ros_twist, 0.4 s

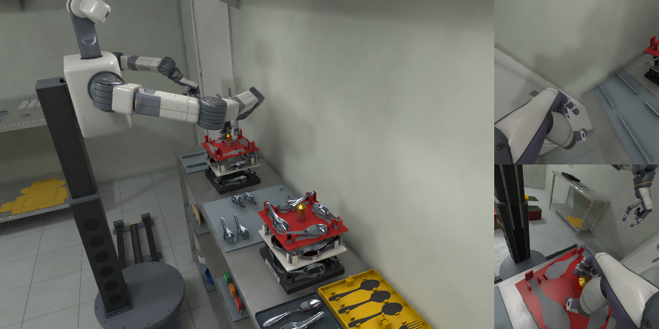R 519 -100 223, -23 -10 -97, -42 91 0, 46, tips 15 17 124, 21 77 125, 5 78 126, -12 80 122, -27 80 109. L 490 304 291, 0 1 -100, -100 0 0, 19, tips 15 -23 124, 15 -70 126, 6 -43 73, -10 -40 66, -21 -39 59. Base. Camera 8 -1467 847, 35 81 -46, 90 -42 -5

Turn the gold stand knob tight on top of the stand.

right_twist: {linear: {x: 0.005, y: 0.047, z: -0.001}, angular: {x: 0.00, y: 0.00, z: 0.00}}
right_gripper: {position: 0.045}
right_thumb: {thumb_x: 0.000, thumb_y: 0.000, thumb_z: 0.000}
right_index: {index_x: 0.000, index_y: 0.000, index_z: 0.000}
right_middle: {middle_x: 0.000, middle_y: 0.000, middle_z: 0.000}
right_ring: {ring_x: 0.000, ring_y: 0.000, ring_z: 0.000}
right_little: {little_x: 0.000, little_y: 0.000, little_z: 0.000}
left_twist: {linear: {x: 0.000, y: 0.000, z: 0.000}, angular: {x: 0.00, y: 0.00, z: 0.00}}
left_gripper: {position: 0.018}
left_thumb: {thumb_x: 0.000, thumb_y: 0.000, thumb_z: 0.000}
left_index: {index_x: 0.000, index_y: 0.000, index_z: 0.000}
left_middle: {middle_x: 0.000, middle_y: 0.000, middle_z: 0.000}
left_ring: {ring_x: 0.000, ring_y: 0.000, ring_z: 0.000}
left_little: {little_x: 0.000, little_y: 0.000, little_z: 0.000}
cmd_vel: {linear: {x: 0.000, y: 0.000}, angular: {z: 0.000}}
